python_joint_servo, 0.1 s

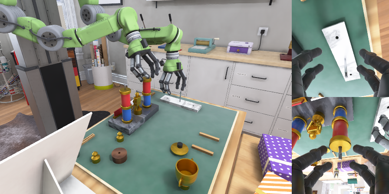R joints -39 2 50 58 9 -107 -9, 570 66 191, 53 -12 -84, 20 98 -1, 48, tips 18 -32 147, 18 32 147, -18 26 146, -18 -25 146. L joints 4 14 37 45 39 -108 -82, 613 220 81, 13 -7 -99, 37 93 -1, 69, tips 18 43 147, 18 -43 146, -18 -42 147, -18 42 147. Torso joints 827. Base. Camera 935 -497 424, -50 74 -45, 83 56 -1
right.servo_j([-0.687, 0.041, 0.865, 1.013, 0.161, -1.873, -0.161])
right.gripper.move(0.048)
right.move_thumb(0.018, -0.032, 0.147)
right.move_index(0.018, 0.032, 0.147)
right.move_middle(-0.018, 0.026, 0.146)
right.move_ring(-0.018, -0.025, 0.146)
left.servo_j([0.076, 0.239, 0.649, 0.787, 0.677, -1.884, -1.423])
left.gripper.move(0.069)
left.move_thumb(0.018, 0.043, 0.147)
left.move_index(0.018, -0.043, 0.146)
left.move_middle(-0.018, -0.042, 0.147)
left.move_ring(-0.018, 0.042, 0.147)
torso.move(0.827)
base.move(0.000, 0.000, 0.000)

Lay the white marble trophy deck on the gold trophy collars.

right.servo_j([-0.656, 0.055, 0.896, 1.014, 0.210, -1.914, -0.209])
right.gripper.move(0.054)
right.move_thumb(0.018, -0.035, 0.147)
right.move_index(0.018, 0.035, 0.147)
right.move_middle(-0.018, 0.034, 0.146)
right.move_ring(-0.018, -0.034, 0.146)
left.servo_j([0.045, 0.488, 0.488, 0.552, 0.572, -1.799, -1.165])
left.gripper.move(0.070)
left.move_index(0.018, -0.043, 0.147)
left.move_middle(-0.018, -0.043, 0.147)
left.move_ring(-0.018, 0.043, 0.147)
